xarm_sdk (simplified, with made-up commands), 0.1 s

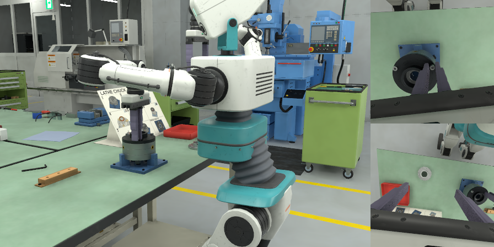R 325 -260 1172, 0 0 -100, 0 100 0, 128. L 393 100 932, 1 0 -100, -11 99 0, 17. Base. Camera -457 1191 1256, 49 -85 -20, -86 -50 0
right.set_servo_cartesian([325.1, -259.8, 1172.4, 180.0, 0.1, 180.0])
right.set_gripper_position(850)
left.set_servo_cartesian([393.0, 100.3, 932.0, -180.0, 0.3, -173.6])
left.set_gripper_position(112)
base.move(0.0, 0.0, 0.0)

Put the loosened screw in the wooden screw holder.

right.set_servo_cartesian([325.3, -259.6, 1172.2, 180.0, 0.0, 180.0])
left.set_servo_cartesian([393.0, 100.3, 932.0, -180.0, 0.3, -191.1])
left.set_gripper_position(0)
base.move(-0.1, 0.0, 0.0)
